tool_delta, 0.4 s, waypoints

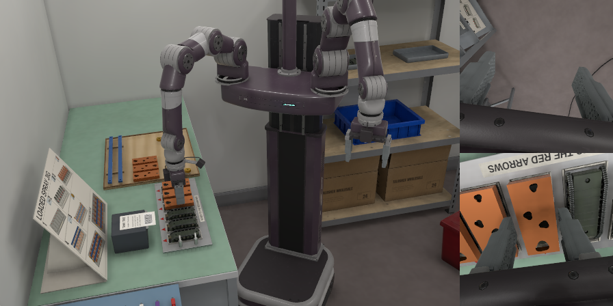R -233 981 1491, 0 100 0, 20 0 -98, 52. L 362 738 1275, 0 100 0, 91 0 -42, 94. Base. Camera 1031, -3 48 88, 100 5 0

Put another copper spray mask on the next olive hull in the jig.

R491470452500500500500 L500500500500500500500 B500500500
